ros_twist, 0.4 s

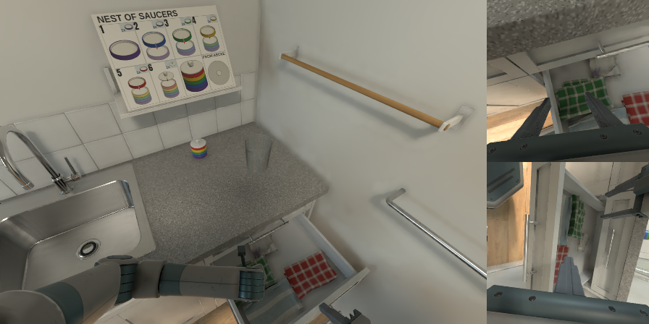R 383 -213 786, 59 49 -64, 51 39 77, 0. L 444 84 769, 39 21 -90, 52 -85 3, 82. Base. Head 10 42. Camera 136 13 1621, 73 13 -67, 17 -99 0

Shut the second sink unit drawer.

right_twist: {linear: {x: -0.061, y: -0.055, z: -0.070}, angular: {x: 0.06, y: -0.12, z: 0.02}}
right_gripper: {position: 0.000}
left_twist: {linear: {x: -0.058, y: 0.027, z: 0.062}, angular: {x: -0.07, y: 0.02, z: -0.16}}
left_gripper: {position: 0.082}
cmd_vel: {linear: {x: 0.000, y: 0.000}, angular: {z: 0.000}}
head: {pan: 0.00, tilt: 0.00}
